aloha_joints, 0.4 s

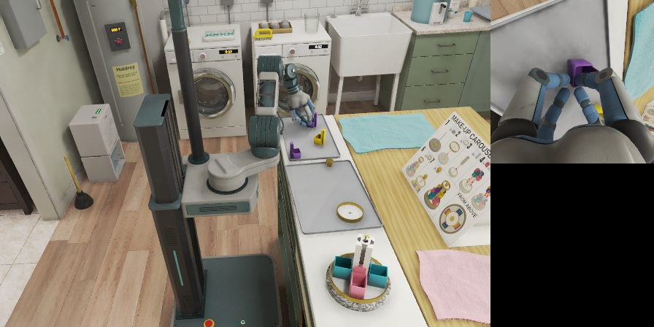R joints -25 -55 45 78 42 55 108, 435 468 38, 36 -16 -92, 38 -87 30, 17, tips 0 -18 157, 19 0 157, 0 18 157, -19 0 157. Torso joints 583. Base. Camera 147 -1126 961, -1 81 -59, 100 -3 -5
[-0.435, -0.957, 0.792, 1.353, 0.736, 0.966, 1.886, 0.11, 0.000, -0.018, 0.157, 0.019, 0.000, 0.157, 0.000, 0.018, 0.157, -0.019, 0.000, 0.157, 0.583, 0.000, 0.000, 0.000]

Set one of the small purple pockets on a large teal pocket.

[-0.430, -0.960, 0.795, 1.354, 0.728, 0.962, 1.893, 0.02, 0.000, -0.011, 0.157, 0.012, 0.000, 0.157, 0.000, 0.010, 0.158, -0.011, 0.000, 0.157, 0.583, 0.000, 0.000, 0.000]
